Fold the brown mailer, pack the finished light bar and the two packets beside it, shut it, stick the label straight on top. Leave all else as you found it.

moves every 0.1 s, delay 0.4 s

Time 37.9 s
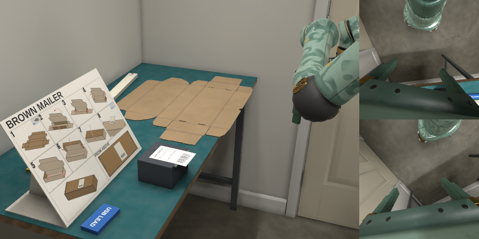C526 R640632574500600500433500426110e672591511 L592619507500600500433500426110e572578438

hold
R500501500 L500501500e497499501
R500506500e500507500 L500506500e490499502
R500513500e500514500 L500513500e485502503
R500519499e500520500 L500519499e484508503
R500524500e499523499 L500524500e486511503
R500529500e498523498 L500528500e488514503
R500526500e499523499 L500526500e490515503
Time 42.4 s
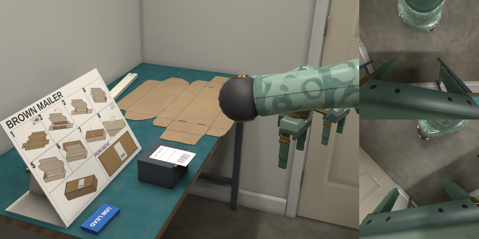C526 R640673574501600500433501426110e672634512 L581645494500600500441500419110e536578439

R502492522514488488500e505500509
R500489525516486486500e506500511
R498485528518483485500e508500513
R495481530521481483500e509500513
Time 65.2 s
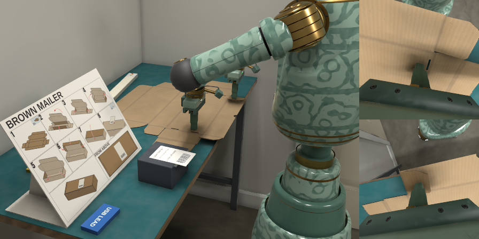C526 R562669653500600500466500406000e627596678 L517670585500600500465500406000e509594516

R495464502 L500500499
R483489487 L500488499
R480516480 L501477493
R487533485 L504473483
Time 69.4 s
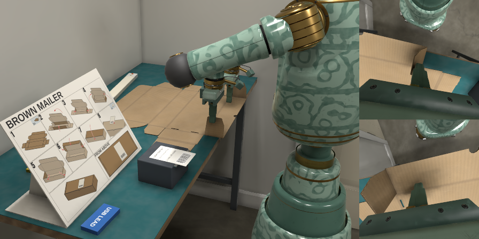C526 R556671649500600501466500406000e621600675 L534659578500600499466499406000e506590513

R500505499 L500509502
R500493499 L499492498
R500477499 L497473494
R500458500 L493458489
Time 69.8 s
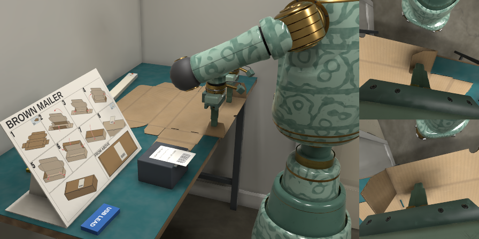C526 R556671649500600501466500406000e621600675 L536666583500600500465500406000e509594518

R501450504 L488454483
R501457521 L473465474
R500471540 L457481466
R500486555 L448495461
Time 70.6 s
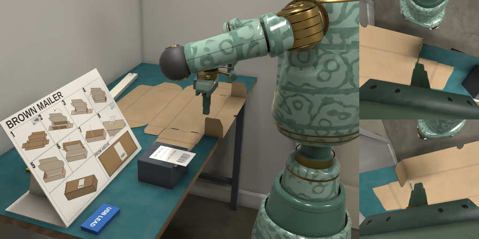C526 R556650657499600500466500406000e624589681 L525649573500600500465500406000e502582505

R502522558 L471525464
R503527551 L480519474
R502525543 L486513482
R502519531 L492508490
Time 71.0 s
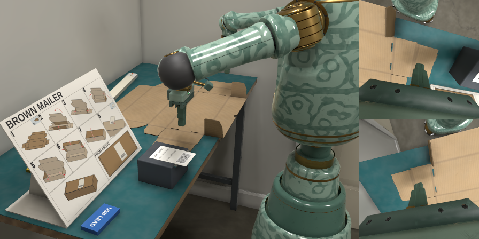C526 R556650683500600499466500406000e627585683 L504654556500600500465500406000e504581485

R501513522 L496504494
R500508513
R500504506 L500500499
R500501502
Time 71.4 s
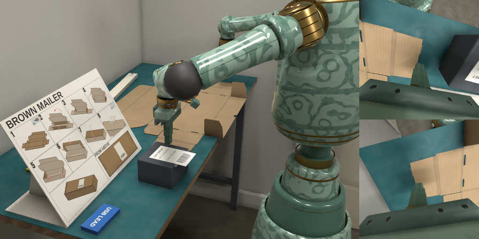C526 R557660705500600499466499406000e622589681 L495662544500600500465500406000e507584476

hold
hold
hold
hold
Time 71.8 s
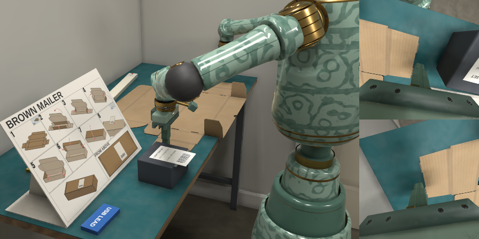C526 R557664711500600500466500406000e619590680 L494663542500600500465500406000e508584475

R501500500 L501500500
R502500500 L502500499
hold
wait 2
R500509499 L501508500
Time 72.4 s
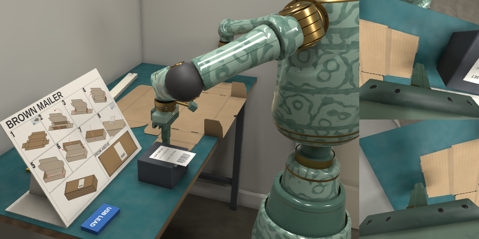C526 R557664712500600500466500406000e619590680 L494663543500600500465500406000e507584476

R500517498 L502515500
R501518498 L501517500
R500512499 L501512500
R500508499 L501508500
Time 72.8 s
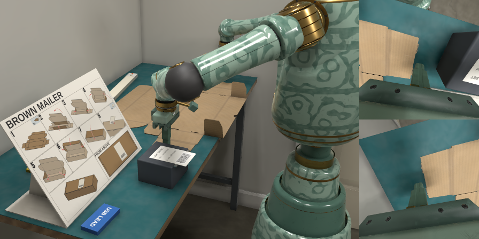C526 R557664712500600500466500406000e619590680 L494663542500600500465500406000e508584475

R500506499 L501506500
R499503497 L501504502
R499502495 L502501505
R498502493 L502500507
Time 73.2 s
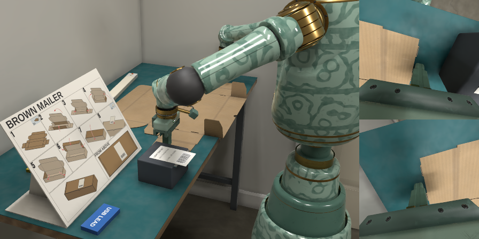C526 R557671711500600500466500406000e617593678 L495670542500600500465500406000e508587477

R498501493 L502500506
R498498494 L501497504
R498495495 L501493502
R498489495 L502488503
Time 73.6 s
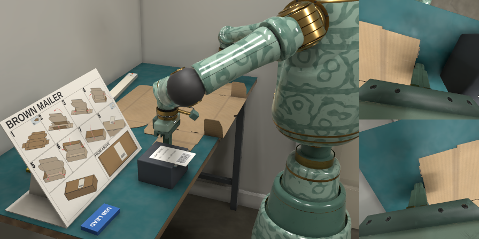C526 R557671710500600501465501406000e617594678 L495671543500600499466499406000e508588478

R497485494 L503484505
R496481492 L504481509
R495480489 L504479511
R494479484 L506478515
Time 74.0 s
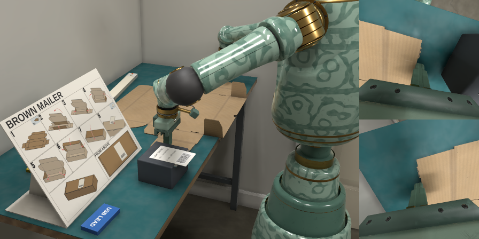C526 R557670709500600501465501406000e618594678 L495669544499600499466499406000e508588478

R492480481 L508479519
R490482476 L509482524
R490485475 L509485525
R494488486 L505487514
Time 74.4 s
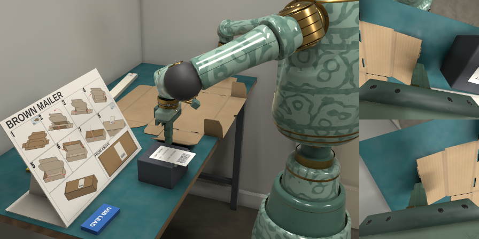C526 R556662707501600502465502406000e620591680 L496661546499600498466498406000e507584478

R499489501 L499488500
R501486513499500502500 L493487488
R500486518500500503500 L488487485502500502500
R486492515502500506500 L480492498503500505500
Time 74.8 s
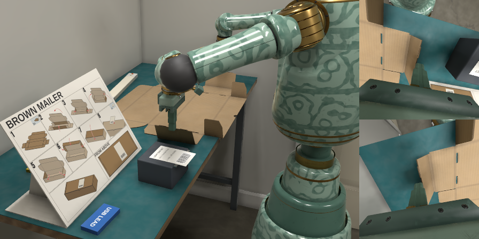C526 R553654699501600501465501406000e621588681 L499654554500600499466499406000e504581484

R469500509504500509500 L471499514504500509500
R452506505505500512500 L461506528504500513500
R445510501506500514500 L457511535505500515500
R454519493505500511500 L470520535504500511500
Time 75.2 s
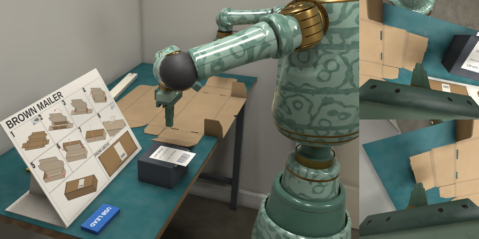C526 R553650705498600501465500406000e622586682 L495649550498600501466500406000e504579480

R469527486503500507500 L487528530503500506500
R483527484 L498527522
R491520487 L502520515501500502500
R496512492 L502512508
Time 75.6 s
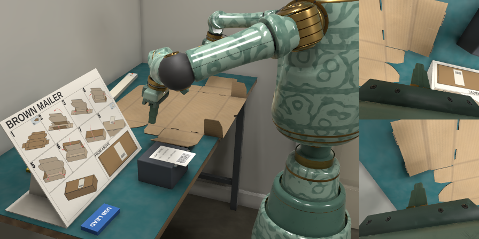C526 R533653706481598507465500406000e612589679 L479652562481598507466500406000e503581487

R498506495 L502506504
hold
R500500499
hold
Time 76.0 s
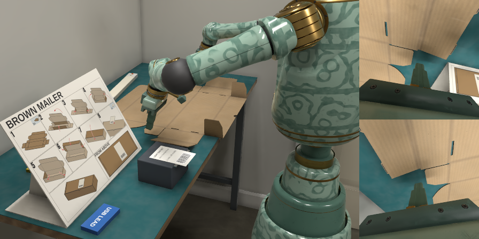C526 R527663700478597508465500406000e606595674 L478662570478597508466500406000e504588497

hold
R499508499 L500508502
R497516498 L499515503500501500500
R498518498 L499516502
R499512500 L499511500
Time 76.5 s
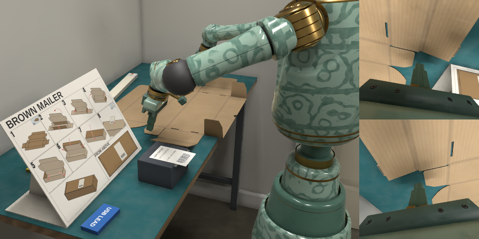C526 R526664700477597508465500406000e606596673 L478663571477597508466500406000e505589498

R500508499 L501508500
R500506499 L501506501
R500504497 L501503503
R499504495 L502501505
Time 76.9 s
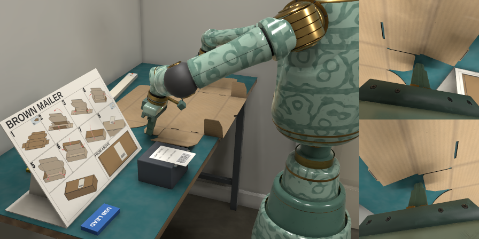C526 R526670699478597508465500406000e604598671 L478668572478597508465500406000e506591500

R498503493e501500502 L503501507
R497502491499500500500e500499502 L502500507
R498499492 L501497505
R498495494 L501493504
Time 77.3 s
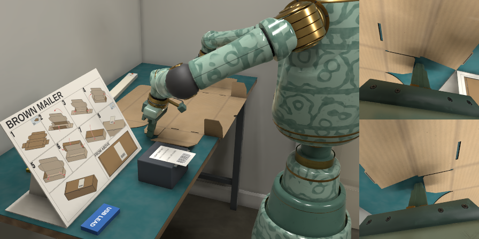C526 R525671699477597509465501406000e603598670 L478670572477597508465500406000e507593501

R498489494 L502487505
R497484492 L504483506
R496482489 L505481509
R495481487 L505480512e495489506
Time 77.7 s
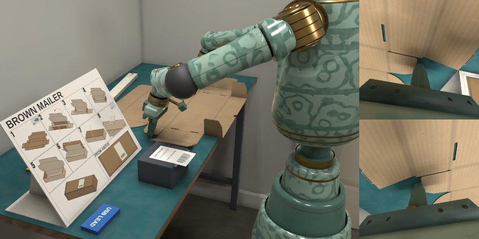C526 R525671698478597510465501406000e603598671 L478670573477597507465499406000e506593502

R493480482 L507479517
R491481478 L508480521
R489485474 L510484526
R488490471 L511490528
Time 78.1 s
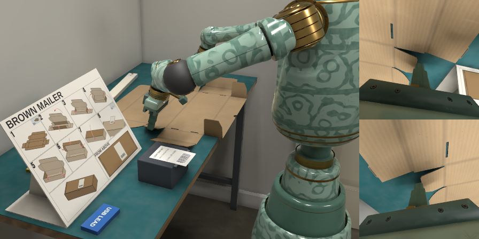C526 R525664696478597510465502406000e605596673 L479663575477597507465499406000e505591502

R488496471 L511495529
R489500471 L511500528
R490507472 L511507527
R491513475 L510513525
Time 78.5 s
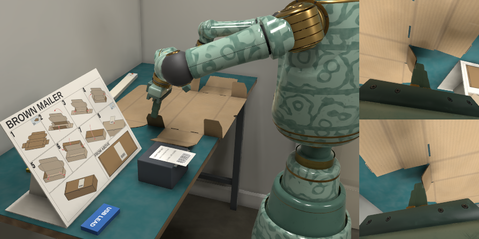C526 R522657688478597509465501406000e605594674 L482655583477597508465499406000e504586507

R493518480 L508517520
R495519485 L506519514
R497518490 L505518509
R498515493 L503515506
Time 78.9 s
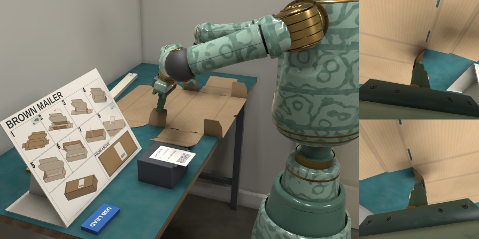C526 R517658676477597509465500406000e601596672 L486657595478597508465500406000e506587518

R499513496 L502513503
R500509498 L501509501
R501493502 L499491497
R503474505 L498472492500500500510
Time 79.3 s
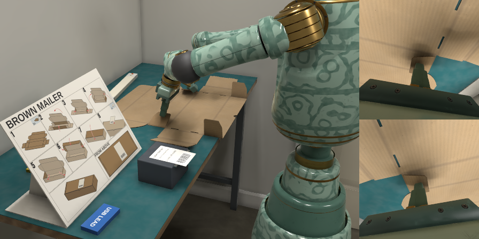C526 R515666671477597508465500406000e598600667 L489664600478597508465500406000e510592526

R505459507500499500500 L499457488500503500507e483477482
R508455501500495500522 L505453485499508499519
R513465479499482498500 L517465482497519498500
R520483454499469496533 L529483480495530498516
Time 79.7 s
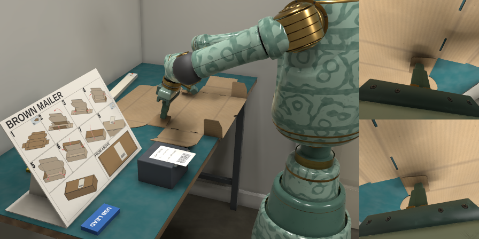C526 R515666671477597508465500406000e598601666 L489664600478597508465500406000e511593527

R523497439499461496500 L536495479493536497500
R524503435499459496520 L538499480493537497516
R525506434498459495500 L539501480493537497500
R525506434498459495520 L538502480494537497515
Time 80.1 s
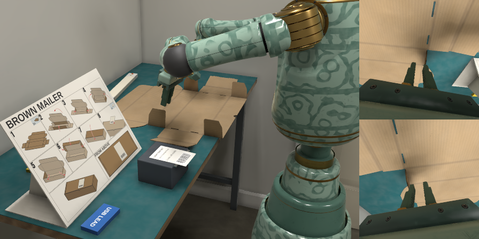C526 R519651666478597504481500402036e602595672 L493649594480598510448499415032e505584518

R525506434498459495500 L538501479494538496500
R525506435498459495518 L538501479493538497515
R524505439498461496500 L538501479493537497500
R523504445499465496508 L537501480494536497508
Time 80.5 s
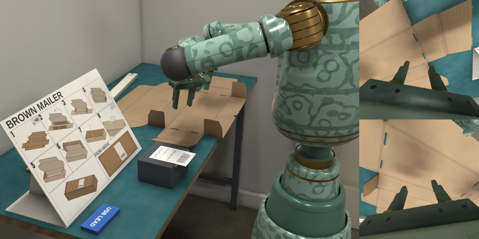C526 R529652640485598492538498407077e604597672 L508648586489599510412495453062e503584510

R518503456499473497500 L531501482495530497500
R513502469499480498500 L524500486496523498500
R508502482499488499500 L515500492497515498500
R504501490500494499500 L508500496498508499500
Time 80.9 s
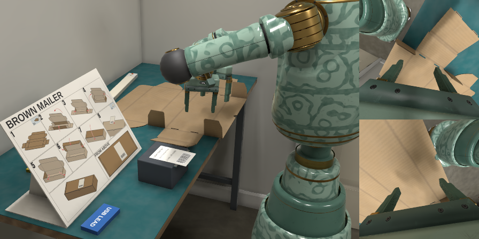C526 R539654615497599484581493442108e599601667 L524649578497600505400496504087e503585507

R502500496500498499500 L504500498
L502500499500501500503
hold
L500499500
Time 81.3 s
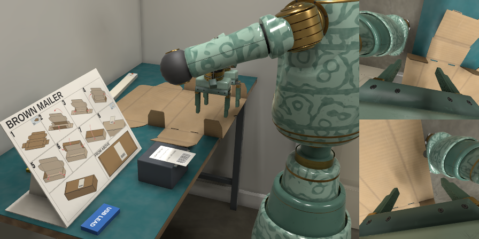C526 R544655603504599483593490464109e594603662 L532649573500600501406500534087e503585507

hold
hold
hold
R500509498 L501505499
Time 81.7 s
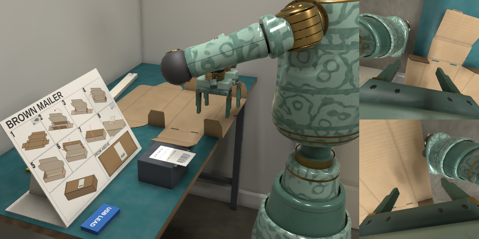C526 R544655603505599484593490465109e593603662 L533649573500600500406500535090e503585507

R500518496 L501511498
R501524496 L501518498
R500524499 L500522499
R500522500 L500522500
R500518500 L500519500
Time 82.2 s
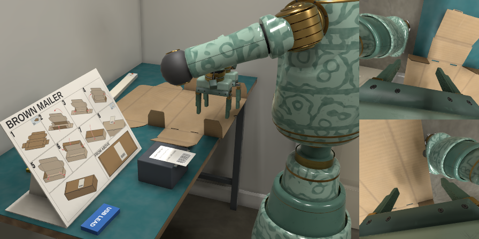C526 R544658603505599484593489465109e594604661 L533651573500600500406500535090e503586507

R500514500 L501514500
R500511500 L500509500500500500500
R501511500500501500503 L496504502
R501513500 L491501503
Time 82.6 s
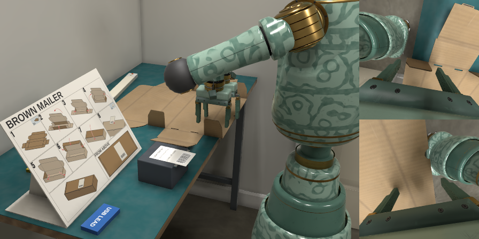C526 R544668602505599484593489465109e596608658 L533659572500600500406500535090e506591506

L490499504
R501512500 L491497504
L491493504
L490490504
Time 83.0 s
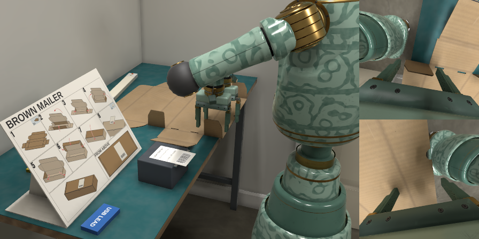C526 R544670602502599485593493464108e597610657 L532663573500600500406500535090e507593506

L486487506
L481485508
L476485510
R504511499497499494500 L473487510
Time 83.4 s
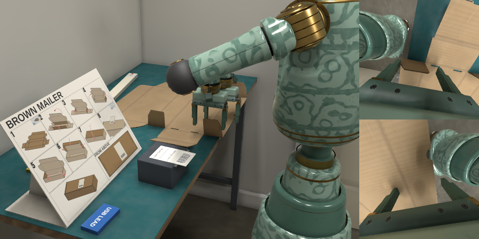C526 R544670602500599486593495464108e597610657 L530661574501600500406501535092e506592507

L469492511
L467497512501500503506
L467504512
L468509511
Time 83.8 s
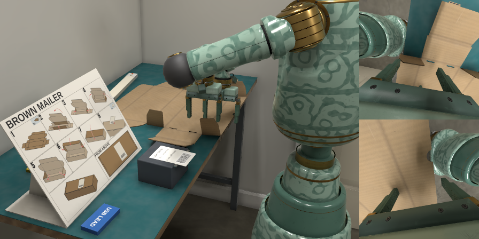C526 R543670602499599486593495464110e597610657 L524654576502600500406502535094e504588507

L473514509
L480516506
L489516503
hold
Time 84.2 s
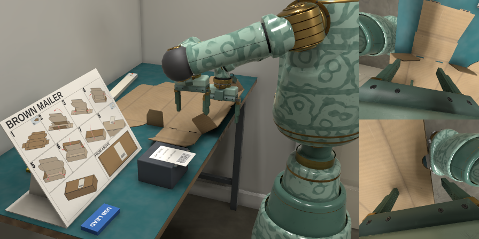C526 R544670602499599485593495464110e597610657 L515650580505600498407505536092e503584510

hold
hold
L494511501501501504500
L490508503501502504496
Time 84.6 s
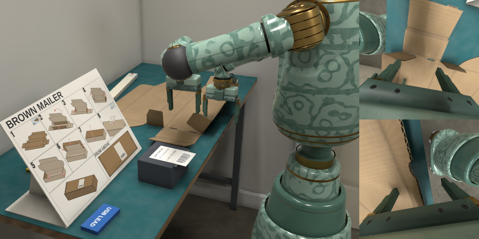C526 R543670602500599485593495464110e597610657 L509651583504600499407504535090e503584512

L487508504
L487508504502500504488
R504506499 L489510503
R504501499 L491509503
R503496499 L494508502
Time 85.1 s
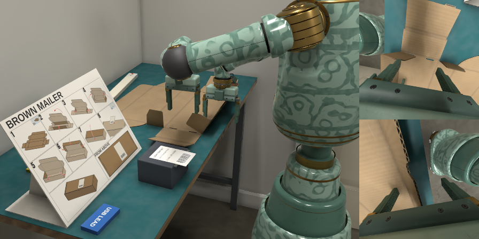C526 R543670602499599485593495464110e597611657 L507651584503600498407504537087e504584513

R502492500498500496484
R492491503
R481494507499500499483
R473498510500500499500
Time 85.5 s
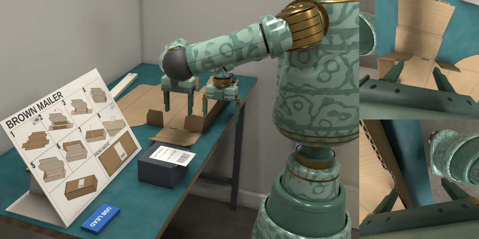C526 R544670602501599485593494465110e597610657 L503653585502600499407502536075e504585514

R471500512 L500504499
R474502510
R481505507
R490507504
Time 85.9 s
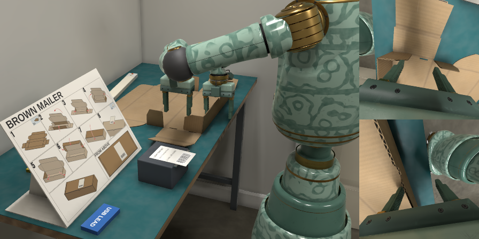C526 R540667603504599483593490465078e594608657 L503654585501600500407501537075e504586514

R496509502
R498510501e503507494
R499511500
hold
